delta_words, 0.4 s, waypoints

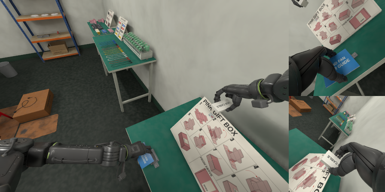R 309 342 289, 0 100 0, -38 0 93, 35, tips 13 15 105, 20 62 105, 5 62 105, -8 36 47, -18 35 43. L -8 616 187, 17 98 9, -89 19 -41, 60, tips 13 -3 105, 19 -81 106, 5 -70 105, -9 -36 47, -18 -35 43. Base. Camera 683, 0 71 70, 100 0 0

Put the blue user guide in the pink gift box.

R left 1 close 15t502520496i499489498m500490497r500499500l501499501 L left 68 up 73 away 40 tipnear 2 ccw 5 tipleft 4 close 15t501486500i499507501m500505500r500500500l501501501 B500500500
